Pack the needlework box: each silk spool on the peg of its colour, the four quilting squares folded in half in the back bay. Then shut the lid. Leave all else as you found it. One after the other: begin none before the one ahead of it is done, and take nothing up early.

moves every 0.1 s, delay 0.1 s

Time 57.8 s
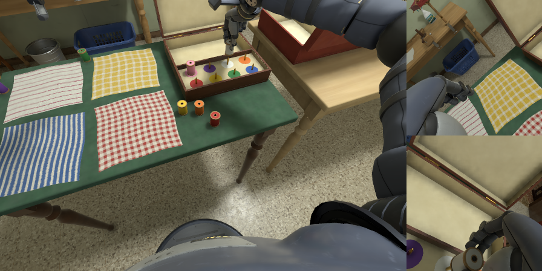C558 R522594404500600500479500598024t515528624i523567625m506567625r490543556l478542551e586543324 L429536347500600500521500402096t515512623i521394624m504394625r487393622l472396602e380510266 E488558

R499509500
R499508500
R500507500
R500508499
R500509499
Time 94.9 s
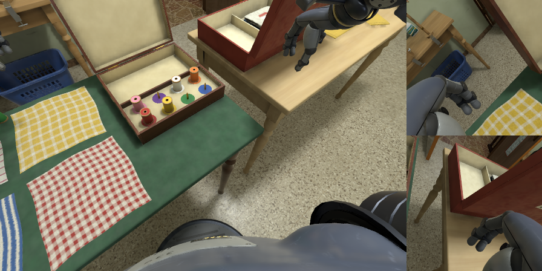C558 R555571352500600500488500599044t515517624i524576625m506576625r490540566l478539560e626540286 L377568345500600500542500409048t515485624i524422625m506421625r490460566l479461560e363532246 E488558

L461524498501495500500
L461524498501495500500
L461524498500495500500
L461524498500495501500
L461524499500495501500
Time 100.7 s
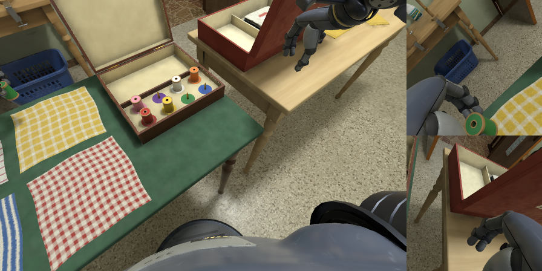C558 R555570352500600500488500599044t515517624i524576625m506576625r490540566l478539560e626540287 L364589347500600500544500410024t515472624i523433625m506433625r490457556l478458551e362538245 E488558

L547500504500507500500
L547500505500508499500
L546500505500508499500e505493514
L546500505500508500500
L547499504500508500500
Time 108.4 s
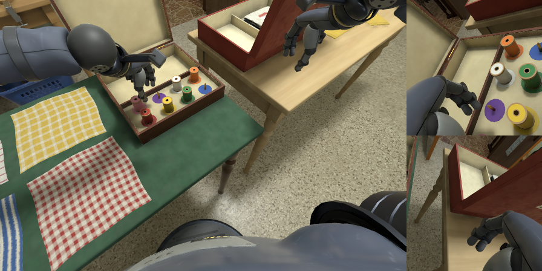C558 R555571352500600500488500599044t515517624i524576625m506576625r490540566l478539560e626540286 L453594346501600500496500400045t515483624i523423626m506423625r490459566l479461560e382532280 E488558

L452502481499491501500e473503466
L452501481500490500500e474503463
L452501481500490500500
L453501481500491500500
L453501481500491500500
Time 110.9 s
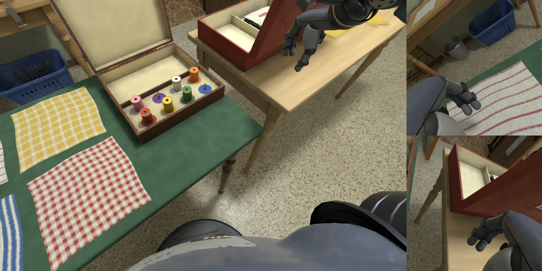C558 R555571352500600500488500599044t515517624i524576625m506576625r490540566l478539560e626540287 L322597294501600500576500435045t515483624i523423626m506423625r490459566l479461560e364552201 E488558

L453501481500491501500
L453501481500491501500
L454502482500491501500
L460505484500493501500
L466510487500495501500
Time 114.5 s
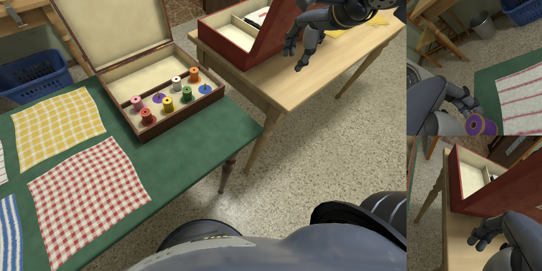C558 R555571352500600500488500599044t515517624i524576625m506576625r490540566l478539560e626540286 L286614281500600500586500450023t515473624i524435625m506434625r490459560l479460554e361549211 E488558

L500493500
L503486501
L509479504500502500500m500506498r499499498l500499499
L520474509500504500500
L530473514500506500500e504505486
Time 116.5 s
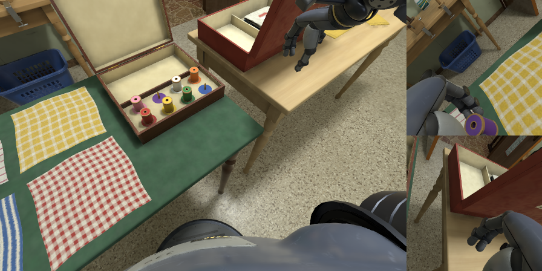C558 R555571352500600500488500599044t515517624i524576625m506576625r490540566l478539560e626540287 L364589316500600500546500411023t515472625i523435625m506433625r490457556l478458551e360546215 E488558

L548500522500510500500e498490528
L548500522500510500500e500487531
L548499522500510499500e501486534
L548499522500510499500
L548500521500511500500
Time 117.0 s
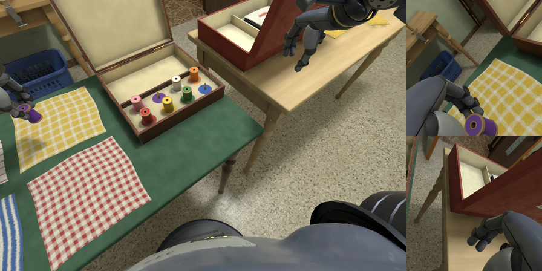C558 R555571352500600500488500599044t515517624i524576625m506576625r490540566l478539560e626540286 L391589328500600499528499404023t515472625i523435625m506433625r490457556l478458551e360540233 E488558

L548500521500511500500
L548499522501510500500
L548500522501510500500e512489540
L548500522500510499500e516488542
L548499522500510499500e518491541
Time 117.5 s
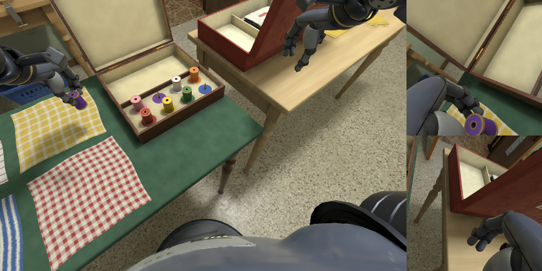C558 R555571352500600500488500599044t515517624i524576625m506576625r490540566l478539560e626540286 L417589340500600500509500400023t515472625i523435625m506433625r490457556l478458551e366534255 E488558

L548500521500510500500e520493540
L548500521501510500500e522496539
L548500522501510500500e525495538
L548500522500510500500
L547500521500510500500
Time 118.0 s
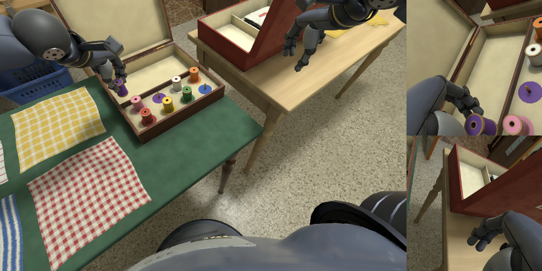C558 R555570352500600500488500599044t515517624i524576625m506576625r490540566l478539560e626540287 L444589352499600499490499401023t515472625i523435625m506433625r490457556l478458551e379531277 E488558

L543501519500509499500
L536504516501507499500
L525506511e518502517
L514507506500501500500e511501510
L506504503e506500505
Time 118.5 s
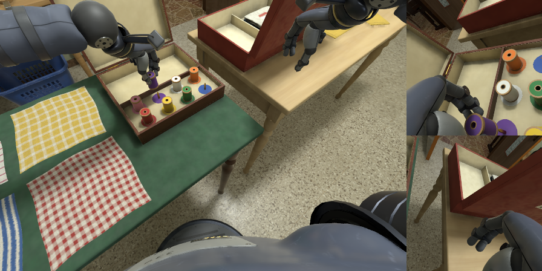C558 R555571352500600500488500599044t515517624i524576625m506576625r490540566l478539560e626540286 L461592360500600499479499402023t515472625i523435625m506433625r490457556l478458551e391532288 E488558

L502502501t500486496i500505499m500507497
hold
L499500500501500500500
hold
hold
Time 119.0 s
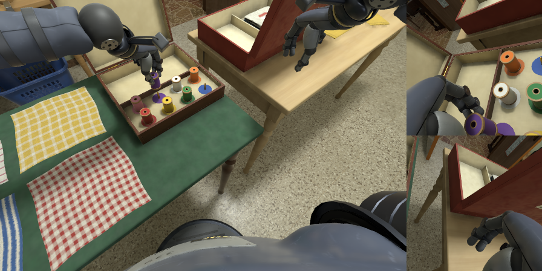C558 R555571352500600500488500599044t515517624i524576625m506576625r490540566l478539560e626540286 L461592360500600500479500402023t515472624i524435625m506433625r490457556l478458551e391532289 E488558

L500501499
L500504499
L500507500
L500509500
L500509500
L500509500
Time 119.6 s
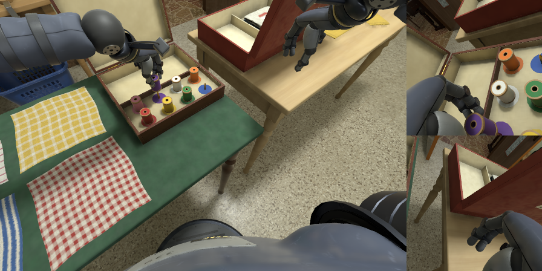C558 R555571352500600500488500599044t515517624i524576625m506576625r490540566l478539560e626540286 L461595360500600500479500402023t515472624i524435625m506433625r490457556l478458551e391534289 E488558

L500508500
L500507500
L500508500t501487496
L500509500
L500511500
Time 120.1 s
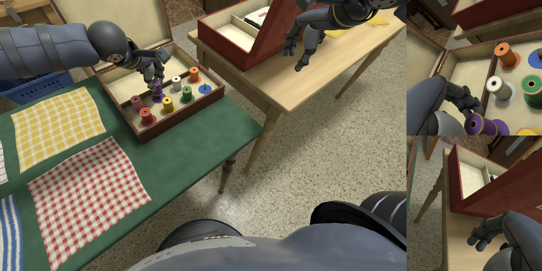C558 R555570352500600500488500599044t515517624i524576625m506576625r490540566l478539560e626540287 L461600360500600500479500402023t515472624i524435625m506433625r490457556l478458551e391537290 E488558

L500510500
L500508500
L500506500
hold
hold
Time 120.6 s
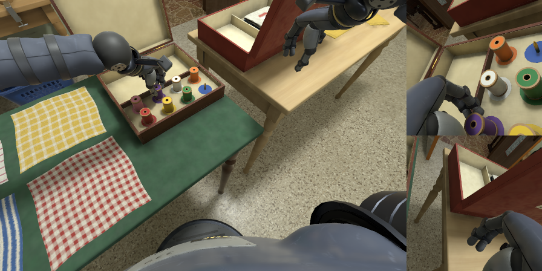C558 R555570352500600500488500599044t515517624i524576625m506576625r490540566l478539560e626540287 L461604360500600500479500402023t515472624i524435625m506433625r490457556l478458551e391539290 E488558

hold
Lt501493498i499503499m500504499
Lt500501500i500501500m500501500
Lt500501500i500498500m500498500
Lt500502500i500497500m500497500
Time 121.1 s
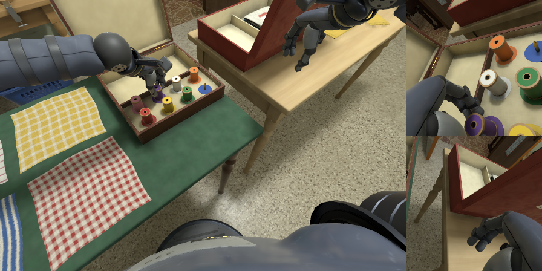C558 R555571352500600500488500599044t515517624i524576625m506576625r490540566l478539560e626540286 L461604360500600500479500402026t515474624i524434625m506432625r490457556l478458551e391539290 E488558

Lt500503500i500496500m500496500
Lt500507500i500491500m500493500r500501502l500501501
Lt500508500i500491500m500493500r500500504l501503503
Lr500501503l501502505
Lr500502506
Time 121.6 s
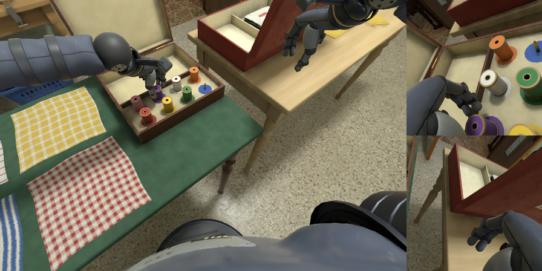C558 R555571352500600500488500599044t515517624i524576625m506576625r490540566l478539560e626540286 L461604360500600500479500402044t515482624i524424625m507423625r490458559l479461554e391539290 E488558

Ll500500502
Lr500501505l500500502
Lr500500502
Lr500500502l500500502
hold
Ll501500502
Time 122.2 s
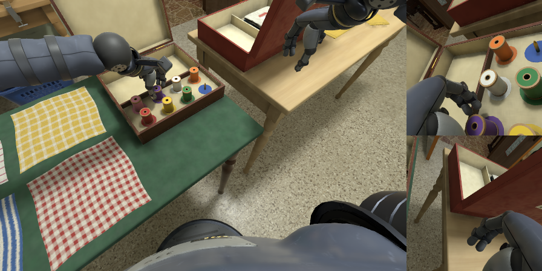C558 R555571352500600500488500599044t515517624i524576625m506576625r490540566l478539560e626540286 L461604360500600500479500402045t515483624i524423625m507423625r490460566l478461558e391539290 E488558

L500498500
L500495500
L498489500e499491498
L496483498
L490480494
L481480489500499500500
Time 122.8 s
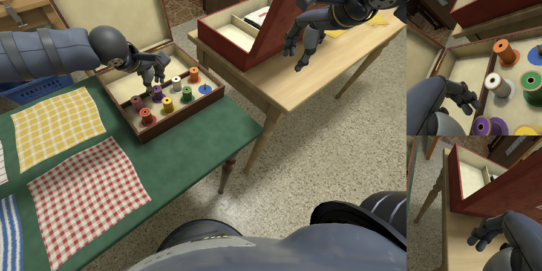C558 R555571352500600500488500599044t515517624i524576625m506576625r490540566l478539560e626540286 L460599360500600500479500402045t515483624i524423625m507423625r490460566l479461560e389535288 E488558

L472484483500496500500
L464490478500493500500e473494471
L458495474499490500500e472496467
L456497473499487500500e472499464
L456499473500486500500e474503463
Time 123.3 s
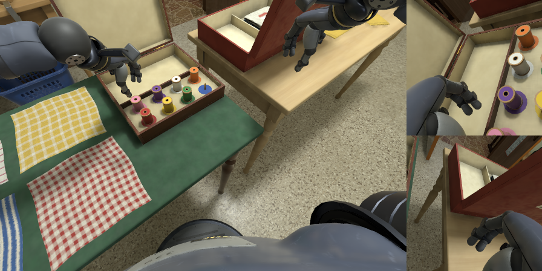C558 R555571352500600500488500599044t515517624i524576625m506576625r490540566l478539560e626540286 L442593349500600500492500400045t515483624i524423625m507423625r490460566l479461560e375533272 E488558

L456500473500486500500e477503462
L455500472499486500500
L455499472499486500500
L456499473500486500500
L456500473500486501500
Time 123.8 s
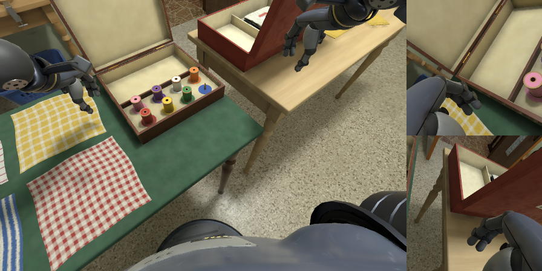C558 R555571352500600500488500599044t515517624i524576625m506576625r490540566l478539560e626540286 L417592334501600500519500402045t515483624i524423625m507423625r490460566l479461560e364537249 E488558

L456500473499486501500
L456499473499486500500
L456499472499486500500
L457500470500487500500
L459501468500488500500
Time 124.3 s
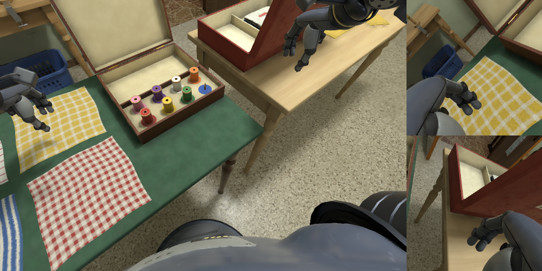C558 R555571352500600500488500599044t515517624i524576625m506576625r490540566l478539560e626540286 L393592318500600500544500410045t515483624i524423625m507423625r490460566l479461560e360543225 E488558

L461502466499488501500
L462502465499489501500
L462502465500490500500e510516455
L462502465500489500500e512519457
L462502464500489500500e515520461
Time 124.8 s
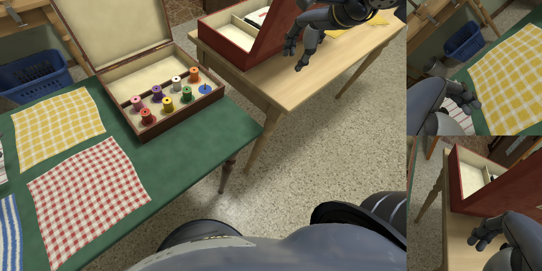C558 R555570352500600500488500599044t515517624i524576625m506576625r490540566l478539560e626540287 L372593299500600500562500422045t515483624i524423625m507423625r490460566l479461560e364552200 E488558

L462502464500490500500e516515464
L463503464499490500500e516512468
L464503464499489501500e517513471
L465502463500489501500e519512471
L468504460500488500500e520512472
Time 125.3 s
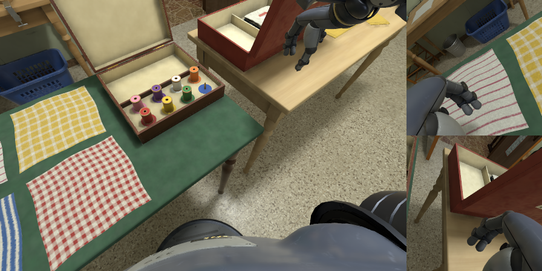C558 R555570352500600500488500599044t515517624i524576625m506576625r490540566l478539560e626540286 L352594280500600500577500436045t515483624i524423625m507423625r490460566l479461560e373560182 E488558

L473504458500488500500
L476503457499488500500
L478504456499488500500
L478505456500488501500e523509479
L477505456500488501500e522511482
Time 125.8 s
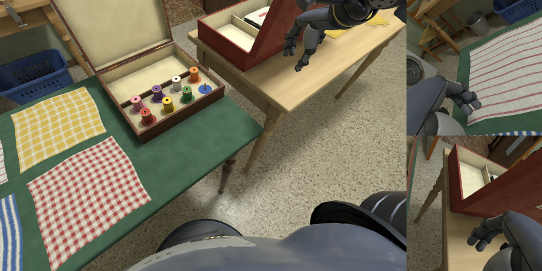C558 R555571352500600500488500599044t515517624i524576625m506576625r490540566l478539560e626540286 L337596256501600500589500455045t515483624i524423625m507423625r490460566l479461560e386565168 E488558

L479506459500489500500
L482508464500492500500
L485511470499495500500
L488515477
L491514484500499500500
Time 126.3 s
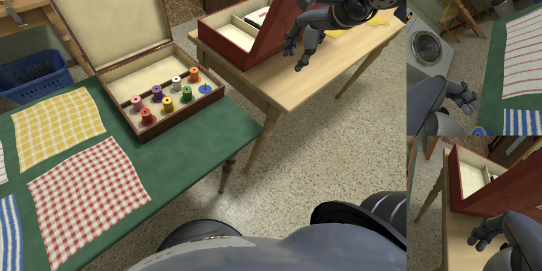C558 R555571352500600500488500599044t515517624i524576625m506576625r490540566l478539560e626540287 L327601236500600500595500469045t515483624i524423625m507423625r490460566l479461560e394567161 E488558

L494510489
L497506494e504505499
hold
hold
hold
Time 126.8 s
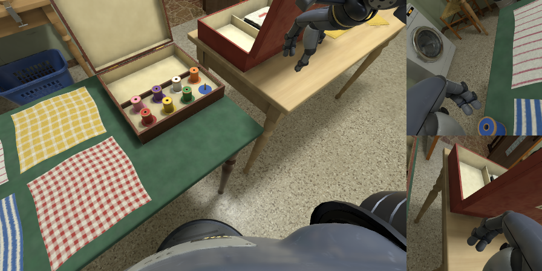C558 R555571352500600500488500599044t515517624i524576625m506576625r490540566l478539560e626540286 L325605232500600500595500469045t515483624i524423625m507423625r490460566l479461560e396569160 E488558

L500502500
L500505501
L500509501
L500512501
L500514500
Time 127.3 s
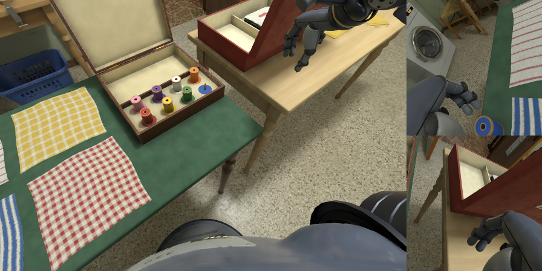C558 R555571352500600500488500599044t515517624i524576625m506576625r490540566l478539560e626540286 L325609232500600500595500469045t515483624i524423625m507423625r490460566l479461560e397569160 E488558

L500513500
L501510500
L500507500
L500503500
hold
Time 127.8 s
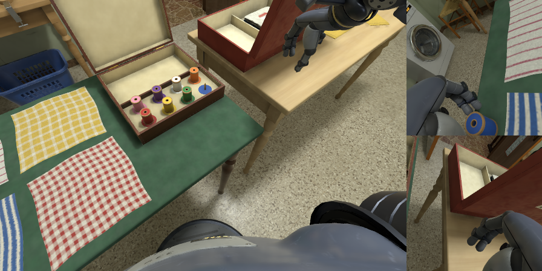C558 R555571352500600500488500599044t515517624i524576625m506576625r490540566l478539560e626540286 L325614232500600500595500469045t515483624i524423625m507423625r490460566l479461560e397570160 E488558

hold
hold
Lt500492500i499508500m500508500
Lt500488500i499512500m500512500
Lt500489500i500512500m500512500
Lt500498500i500501500m500501500
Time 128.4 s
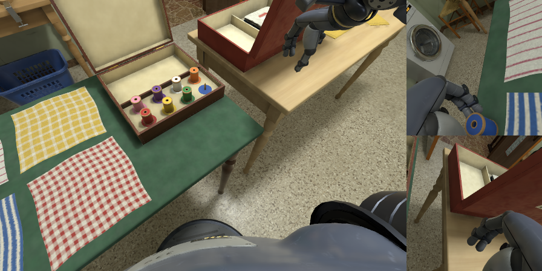C558 R555571352500600500488500599044t515517624i524576625m506576625r490540566l478539560e626540286 L325614232500600500595500469026t515474624i524433626m507433626r490460566l479461560e397570160 E488558

Lt501494498i500501499m500502498r500500498l500500499
Lt501488496i499504498m499504497r500500497l500500497
Lt501488497i499506499m499506498r500500497
Lt501489497i499507498m500507498r500500497l501500497
L500500500r500500497
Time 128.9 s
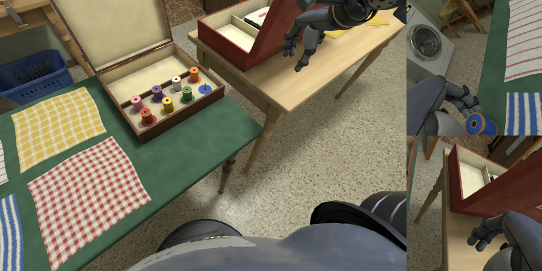C558 R555571352500600500488500599044t515517624i524576625m506576625r490540566l478539560e626540286 L325614232500600500595500469024t515472623i524434625m506433625r490460563l479461556e397570160 E488558

Lt500489498m500507498r500500497l501499498
Li499506499r500500497l500500498
L500497500t500492499i499503500m500504499l500500498
L500492500t500492498r500499497l500500498e500501500
L503487505500501500500l500499498e497500502
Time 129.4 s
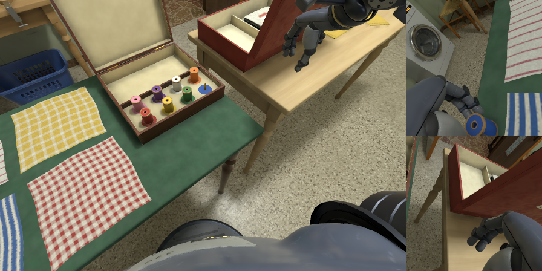C558 R555571352500600500488500599044t515517624i524576625m506576625r490540566l478539560e626540286 L325612232500600500595500469024t515473624i523434625m506433625r491460559l479461553e397570160 E488558

L507481513500503500500e493495503
L512479524500506500500r499499499l500499499e488494507
L518481536500508500500e483494511
L522483544500510500500e478493516
L523483546500511500500t499492498r500499499l500499499e476493519
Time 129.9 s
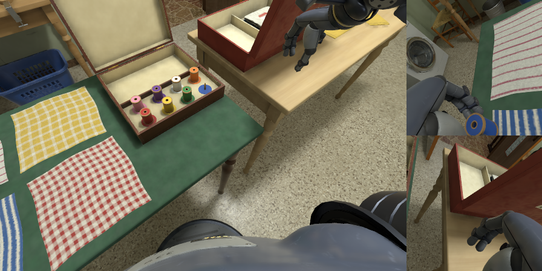C558 R555570352500600500488500599044t515517624i524576625m506576625r490540566l478539560e626540287 L333602248500600500591500458024t515473624i523434625m506433625r490459557l478459551e390567165 E488558

L524483546500510500500e475492521
L524483546500510500500e473490526
L525484546500511500500e473489529
L525485545500511500500e475489528
L529488543500511500500e477488530
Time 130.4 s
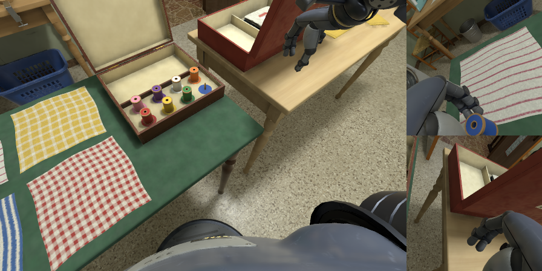C558 R555570352500600500488500599044t515517624i524576625m506576625r490540566l478539560e626540286 L346593273500600500580500441024t515473624i523434625m506433625r490458556l478458551e376562179 E488558

L534493540500511499500e480489528
L538496538501511499500
L540496538501511500500
L541497537500511500500
L540498537500511500500
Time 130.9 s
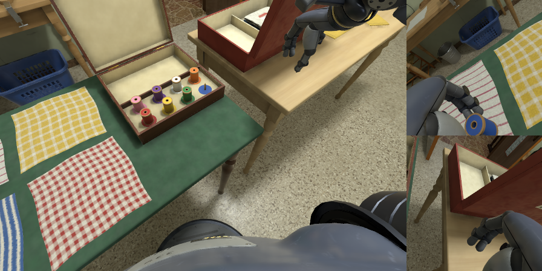C558 R555571352500600500488500599044t515517624i524576625m506576625r490540566l478539560e626540287 L367591294500600500566500425024t515473624i523434625m506433625r490458556l478458551e365554197 E488558

L540498537500512500500
L540497537500512499500
L541497537501511499500
L542497536501511500500
L543498533500511500500
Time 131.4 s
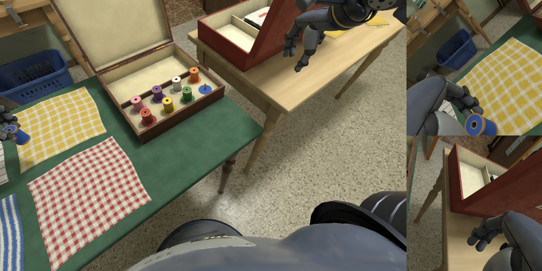C558 R555571352500600500488500599044t515517624i524576625m506576625r490540566l478539560e626540286 L389590314500600500549500413024t515473624i523434625m506433625r490458556l478458551e360543223 E488558

L545499530500510500500e502482547
L547500528501510500500e507481548
L547499527501510500500
L547499527500510499500
L547500527500510499500
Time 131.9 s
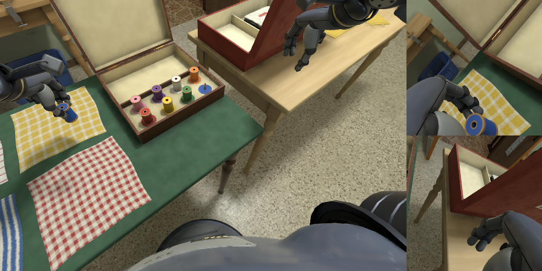C558 R555570352500600500488500599044t515517624i524576625m506576625r490540566l478539560e626540287 L414589330500600500531500405024t515473624i523434625m506433625r490458556l478458551e364534250 E488558

L548500527500510500500
L548499527501510500500e523491545
L548499527501510500500e526489542
L548500527500510500500t500491498i500505499m500505499r500499500
L548500525500510499500t500489497m500506498
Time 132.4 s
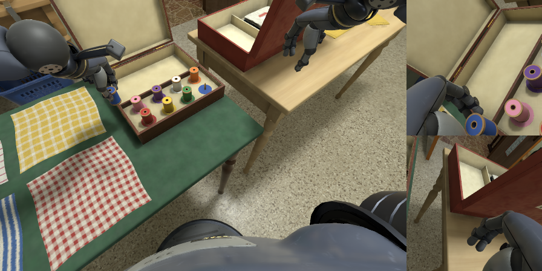C558 R555570352500600500488500599044t515517624i524576625m506576625r490540566l478539560e626540287 L441589345499600499512499401024t515473624i524434625m506433625r490458556l478458551e378530275 E488558

L549500523501509499500t501488497i499506498m500507498
L550500522501509500500e535497534
L550499521500509500500t501487497i499507498m500508498e536497531
L550499520500508500500e538500529
L551500520501508499500e538503526
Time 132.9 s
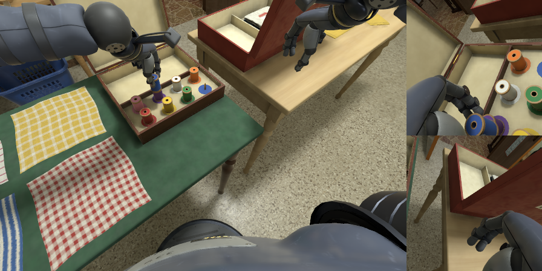C558 R555571352500600500488500599044t515517624i524576625m506576625r490540566l478539560e626540286 L468589357500600499495499400024t515473624i524435625m506433626r490457556l478458551e397529293 E488558

L550500521501509499500e541503524
L550500521501509500500e542503521
L547501519501507500500
L542504517500506500500
L531506513500504500500
